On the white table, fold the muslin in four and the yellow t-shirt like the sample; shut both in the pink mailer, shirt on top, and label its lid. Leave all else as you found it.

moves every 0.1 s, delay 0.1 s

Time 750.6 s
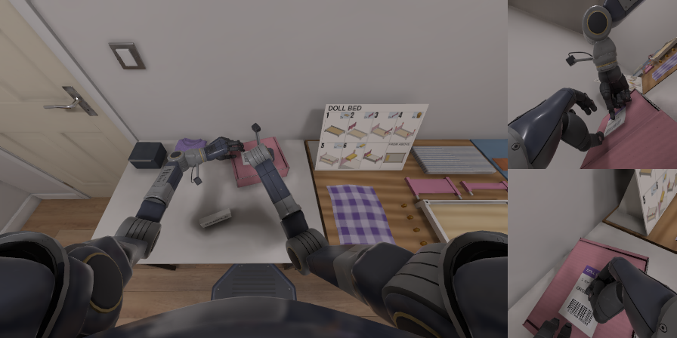C556 R503655374451575545586533539000t521544580i518543623m506544574r490540566l478539560e536625270 L482645371569560540437577492042t515482624i523425625m506425625r490460566l478461560e424620278 E500556

R502501499i495526505 L485494494
R502497499i495526504 L484494494
R497497498i496523503 L485495492
R491497496 L485494491t500501500m500499500
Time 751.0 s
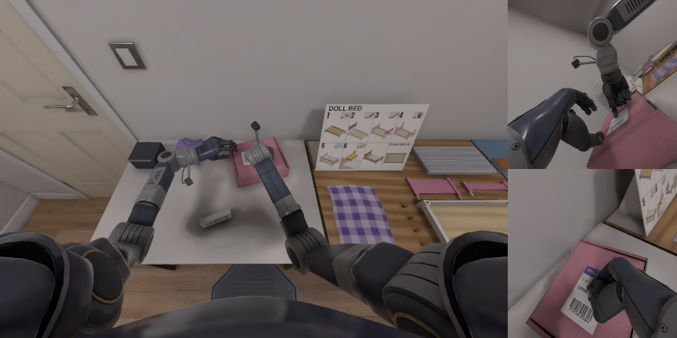C556 R503653373452576544586533539000t521544580i516555626m506544574r490540566l478539560e536624270 L475642368569560540437577492043t515482624i523424625m506425625r490460566l478461560e421620274 E500556

R485498495i498513501 L485495490
R482500495i498508500 L485496490i500499500
R482503495i499503500 L484496489
R485504495i499501500 L484497488
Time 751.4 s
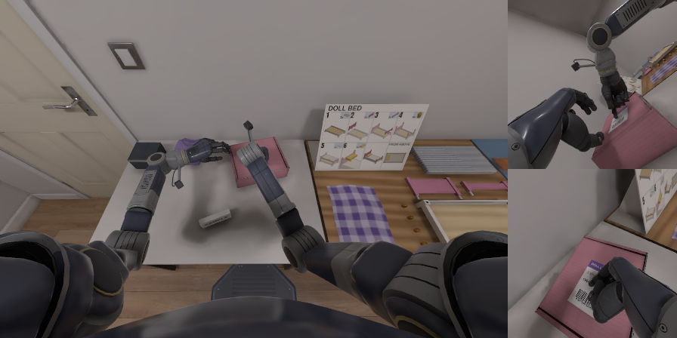C556 R496652372452576544587532538000t521544580i515564628m506544574r490540566l478539560e533623271 L468640363569560540437577492044t515483624i523424625m506424625r490460566l478461560e419621270 E500556

R490506495i500500499 L485498487
R495507497i500499499 L486498488
R497508498i500498499 L490499490
R499508498i499500500 L494499493
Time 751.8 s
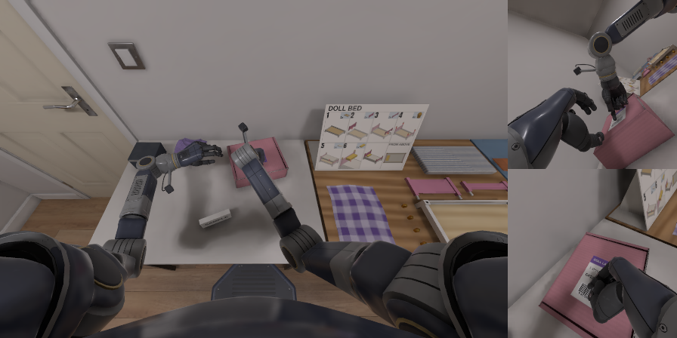C556 R493653371452576544587532538000t521544580i516557627m506544574r490540566l478539560e532623271 L461639359569560540437577492044t515483624i523424625m506424625r490460566l478461560e418622265 E500556

Ri499501500
Ri499503500
Ri500500499
Ri499501500 L500500500
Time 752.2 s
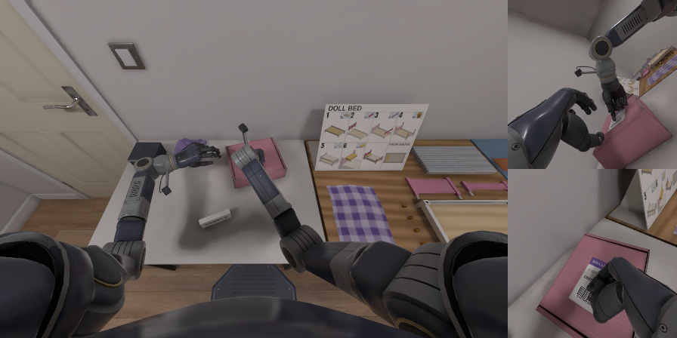C556 R493653371452576544587532538000t521544580i516553625m506544574r490540566l478539560e532623271 L460639357569560540437577492044t515483624i523424625m506424625r490460566l478461560e418622264 E500556

hold
Ri499501501
Ri499500500
R499506498i500499500
R499508498i500499499
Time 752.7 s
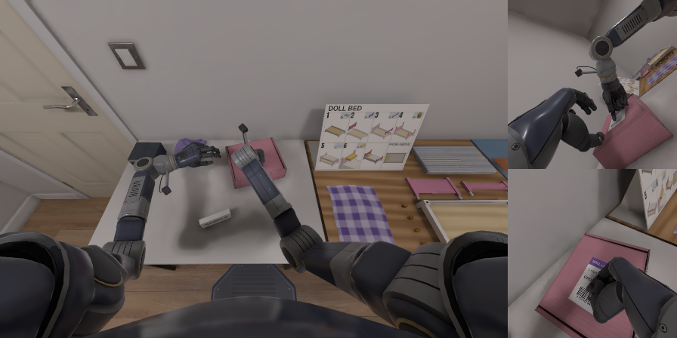C556 R493654371452576544587532538000t521544580i517550625m506544574r490540566l478539560e532623271 L460639357569560540437577492044t515483624i523424625m506424625r490460566l478461560e418622264 E500556

R499508498i499504501
R499508498i499504501
hold
R500507498i500500501
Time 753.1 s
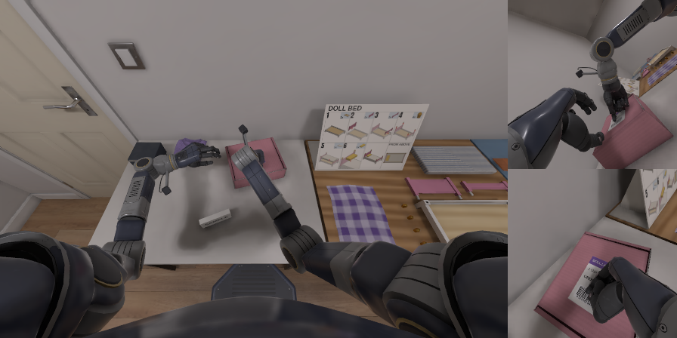C556 R493655371452576544586532538000t521544580i518544622m506544574r490540566l478539560e532623271 L460639358569560540437577492044t515483624i523424625m506424625r490460566l478461560e417622264 E500556

R499508498i499504502
R499508498i499502501
R499508497i500501500r499500501
hold
R499508498
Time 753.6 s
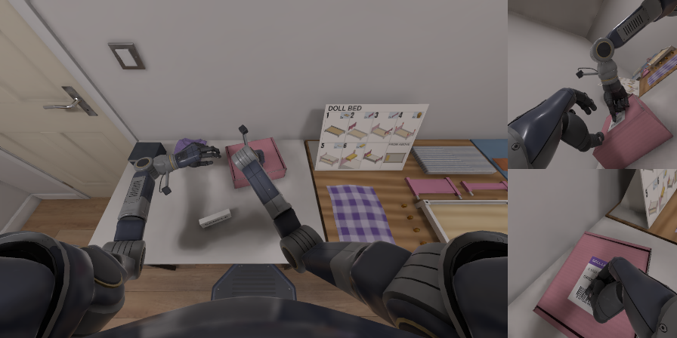C556 R493655371452576544587532538000t521544580i518541621m506544574r490540565l478539560e532623271 L460639358569560540437577492044t515483624i523424625m506424625r490460566l478461560e417622264 E500556

R499508498i500501501r500501501
Ri500501501
Ri500500501
hold
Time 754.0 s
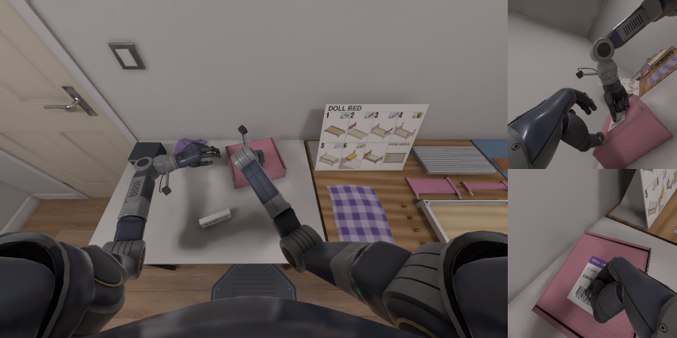C556 R493656371453577544587532538000t521544580i519539621m506544574r489540566l478539560e532623272 L460639358569560540437577492044t515483624i523424625m506424625r490460566l478461560e418622265 E500556

Rr501501502
Ri500499499
R501508499
R502509499i500499499
R504508498i499505502
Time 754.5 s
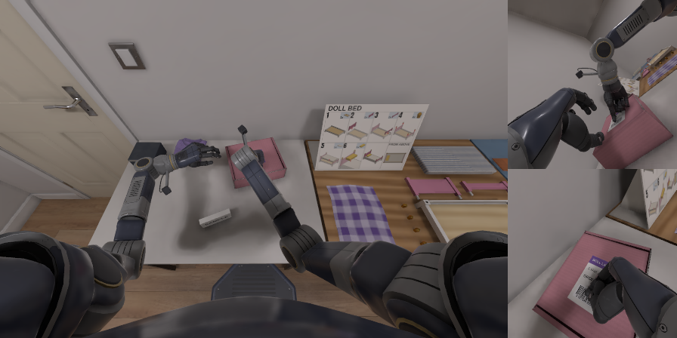C556 R493656371453577543587531539000t521544580i519539621m506544574r490540566l478539560e532623272 L460639358569560540437577492044t515483624i523424625m506424625r490460566l478461560e418622265 E500556

R507508498i499507503r500502501
R510508498i499506503
R513508498i499507503r500502502
R514508498i498508504r500502503
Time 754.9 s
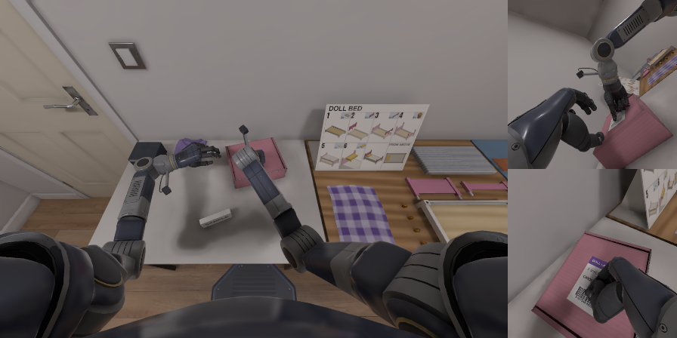C556 R494656371453577544587532539000t521544580i519540621m506544574r490540565l478539560e533623271 L460639358569560540437578492044t515483624i523424625m506424625r490460566l478461560e418622264 E500556

R513508498i498509504
R512509498i498510504
R512509498i498511504r500502503
R513509498i497513504
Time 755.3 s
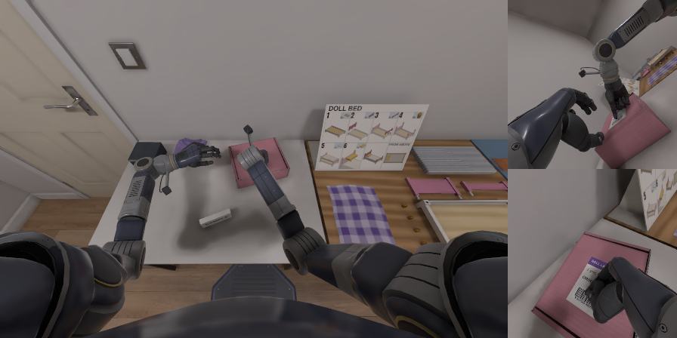C556 R498655371452576544586532539000t521544580i519540622m506544574r490540566l478539560e534624270 L460639358569560540437578492044t515483624i523424625m506424625r490460566l478461560e418622264 E500556

R514510498i497515505
R514510498i497516505
R514510498i497516505
R512510497i497515504
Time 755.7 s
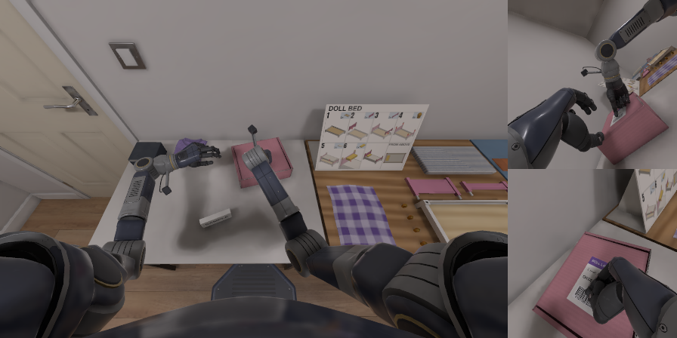C556 R501655372452576544586532539000t521544580i518542622m506544574r490541567l478539560e536625269 L460639358569560540437578492044t515483624i523424625m506424625r490460566l478461560e418622265 E500556

R510510497i497516505
hold
Ri497516505
Ri497517505
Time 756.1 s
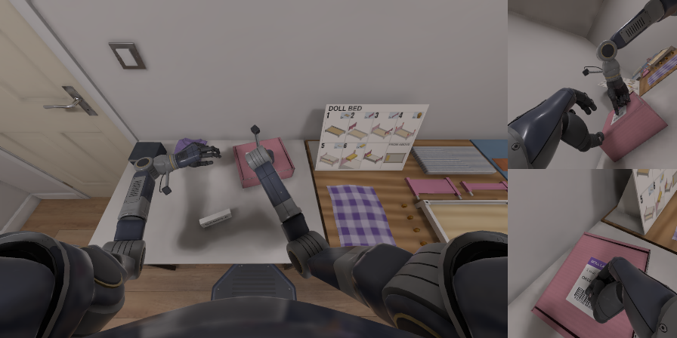C556 R503655371452576544586532539000t521544580i518542622m506544574r490541567l478539560e537625269 L460639358569560540437578492044t515483624i523424625m506424625r490460566l478461560e418622265 E500556

Ri497518505
Ri497519505r500500501
R506510498i496522505
R506509498i496523505
R506506498
R506502498i496522505r500500499
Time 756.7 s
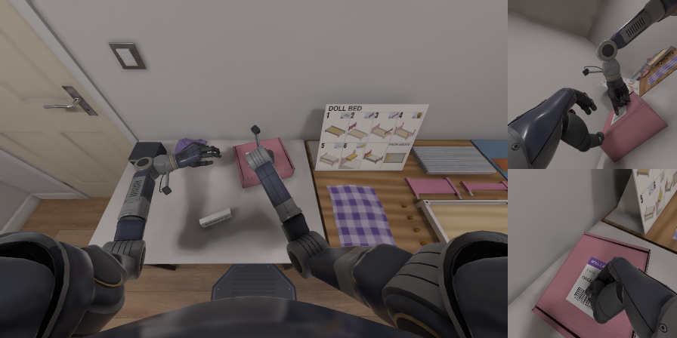C556 R503655371451575544586532539000t521544580i518542623m506544574r490541567l478539560e537626268 L460639358569560540437578492044t515483624i523424625m506424625r490460566l478461560e418622265 E500556

R505495499i496522505
R504488499i496522504
R504483498
R506480496i499503500
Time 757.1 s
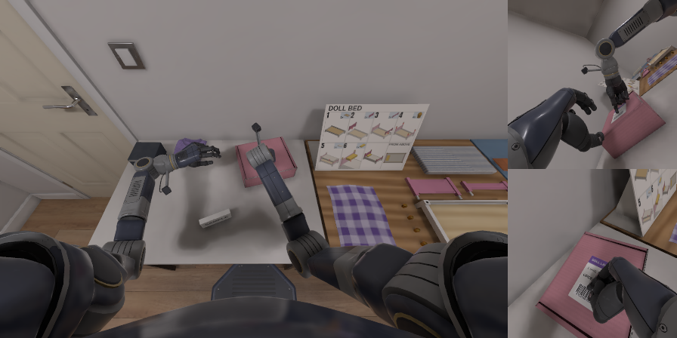C556 R504652371452576543586533538000t521544580i516558627m506544574r490541567l478539560e536625268 L460639358569560540437577492044t515483624i523424625m506424625r490460566l478461560e418622264 E500556

R511481493i501493499
R516483490i501490498
R520484488i502491498
R521485487i501493498
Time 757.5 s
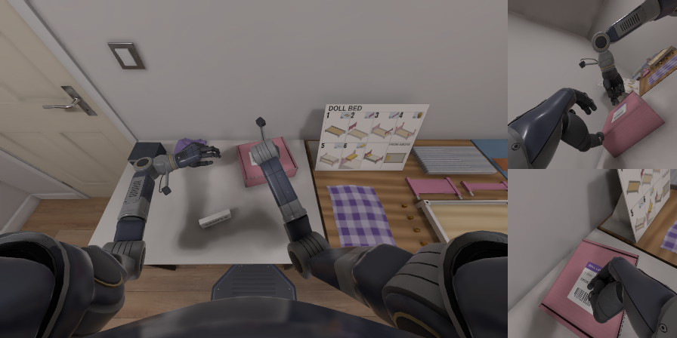C556 R508644368452576544587532538000t521544580i516555627m506544574r490541566l478539560e537626267 L460639357569560540437578492044t515483624i523424625m506424625r490460566l478461560e418622264 E500556

R520487487
R519488487
R519489488
R518490488
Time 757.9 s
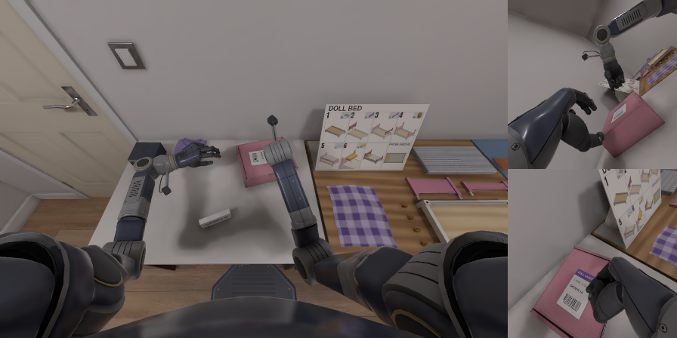C556 R517638363452576544586533538000t521544580i517548625m506544574r490541566l478539560e540628264 L460639357569560540437578492044t515483624i523424625m506424625r490460566l478461560e418622264 E500556

R518490487
R518490486
R519491485
R519492485
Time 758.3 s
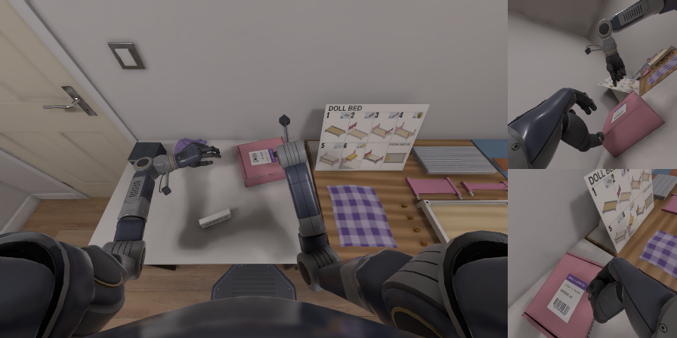C556 R524634357452576544586533538000t521544580i517548625m506544574r490541566l478539560e543629260 L460639357569560540437577492044t515483624i523424625m506424625r490460566l478461560e418622264 E500556

R519493485
R518494485
R516495486
R513496488
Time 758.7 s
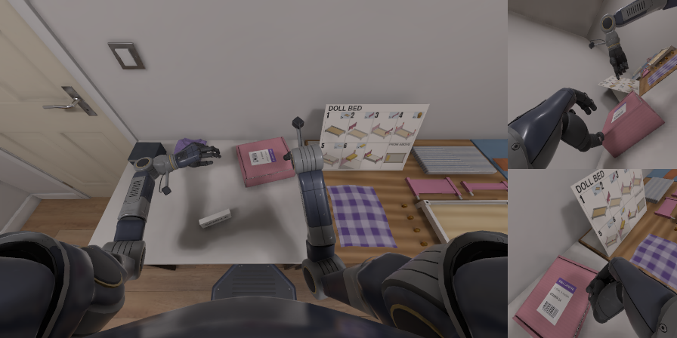C556 R532631351452576544586533538000t521544580i517548625m506544574r490541566l478539560e546630256 L460639357569560540437577492044t515483624i523424625m506424625r490460566l478461560e418622264 E500556

R510497492
R506499495
hold
hold
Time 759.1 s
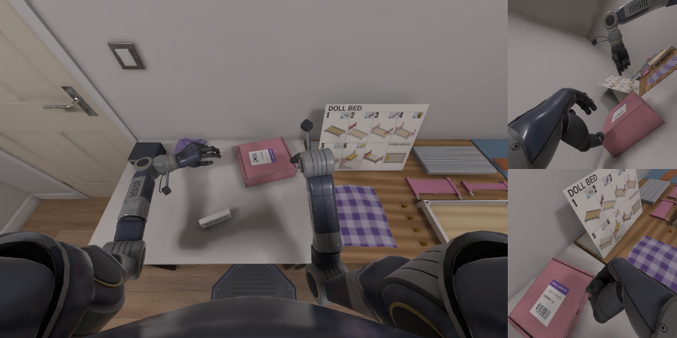C556 R537630348452576544586533538000t521544580i517548625m506544574r490541566l478539560e547630253 L460639357569560540437577492044t515483624i523424625m506424625r490460566l478461560e418622264 E500556

hold
R501499499t500500505i499506502m500500502
Rt498494525i499523505m499500516r500498509l500498503
Rt496473541i500536504m498517538r499507535l501496520
Rt495449536i503542500m498550546r497533552l497518544
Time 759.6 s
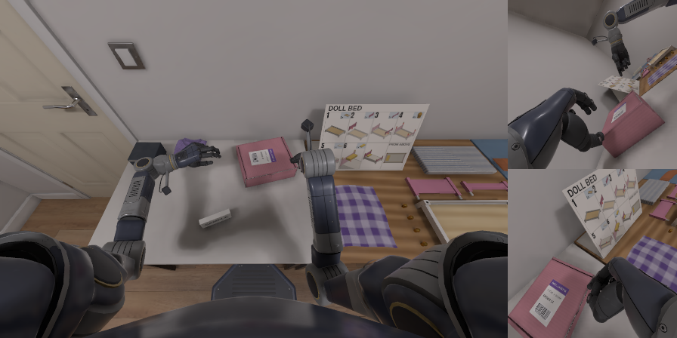C556 R537630347452576543586533538000t520542597i516563628m506543585r490539573l478538562e547630253 L460639357569560540437577492044t515483624i523424625m506424625r490460566l478461560e418622264 E500556

Rt497453518i503532497m499555532r498560542l494555542
Rt498470501i503518497r499553519l492564520
Rt499488497i503512497m500517500l497541500
Ri502507498m500509499r500512498l500518494
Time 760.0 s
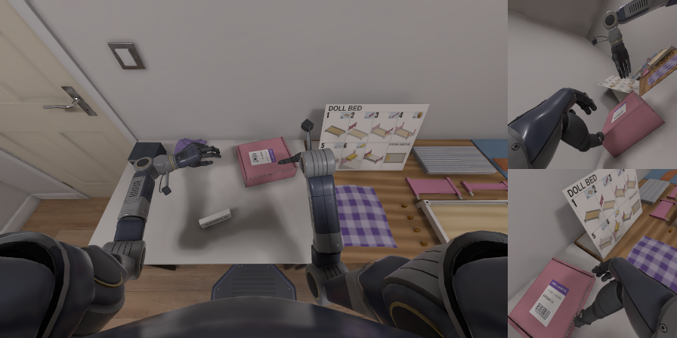C556 R537630347452576544586533538093t515491624i520600626m504599626r488596623l471593608e547630253 L460639357569560540437577492044t515483624i523424625m506424625r490460566l478461560e418622264 E500556

Rr500508499l501508496
hold
R501499499 L500498498t500505500i500496500m500495500
R506496498m500501500 L495494496500498500500e498501493
